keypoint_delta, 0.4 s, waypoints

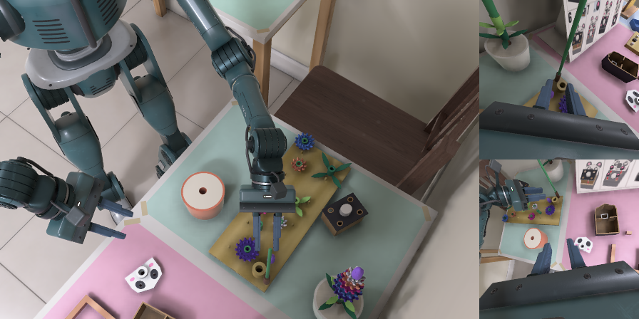R -229 816 319, 61 79 0, -27 21 -94, 30. L 39 948 324, -1 62 -78, -100 1 2, 26. Camera 1041, -2 88 48, 100 2 0

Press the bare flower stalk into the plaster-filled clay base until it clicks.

R500500500 L501513468499499498499500498
